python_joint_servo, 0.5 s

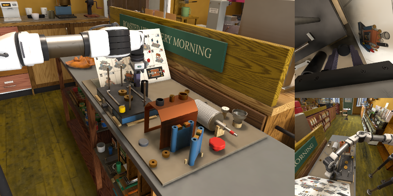R joints -9 90 -102 66 -85 79 -107, 725 421 51, 1 1 -100, -1 100 1, 33. Torso joints 663. Base. Camera 523 -588 494, 22 86 -46, 97 -24 2
arm.servo_j([-0.151, 1.575, -1.776, 1.145, -1.484, 1.376, -1.868])
arm.gripper.move(0.033)
torso.move(0.663)
base.move(0.000, 0.000, 0.000)

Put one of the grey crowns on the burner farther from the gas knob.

arm.servo_j([0.041, 1.692, -1.717, 1.487, -1.440, 1.427, -1.728])
arm.gripper.move(0.000)
